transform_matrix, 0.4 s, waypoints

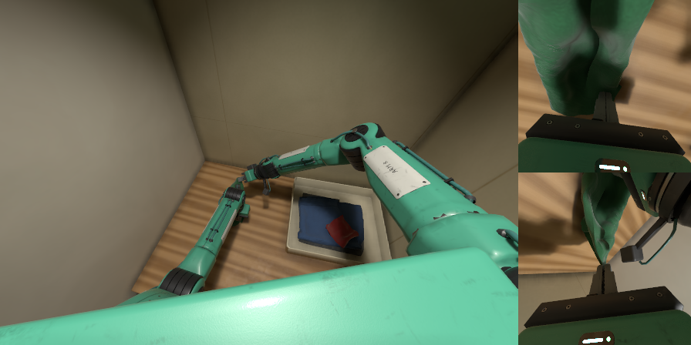R 691 -10 146, 32 66 -68, -52 72 46, 2. L 553 24 14, 1 0 -100, -33 -94 0, 0. Base. Head -9 52. Camera 130 -12 905, 61 -9 -79, -15 -99 0
right matrix: -0.795 -0.517 0.318 0.691 -0.208 0.723 0.659 -0.010 -0.570 0.457 -0.682 0.146; gripper: 0.002
left matrix: 0.943 -0.333 0.010 0.553 -0.333 -0.943 -0.003 0.024 0.010 -0.001 -1.000 0.014; gripper: 0.000
base: 0.000 0.000 0.000
head: -0.151 0.902

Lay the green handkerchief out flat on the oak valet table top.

right matrix: -0.795 -0.517 0.317 0.692 -0.208 0.724 0.658 -0.010 -0.570 0.457 -0.683 0.146; gripper: 0.004
left matrix: 0.937 -0.350 0.000 0.555 -0.350 -0.937 -0.001 0.029 0.000 0.001 -1.000 0.022; gripper: 0.032
head: -0.149 0.905
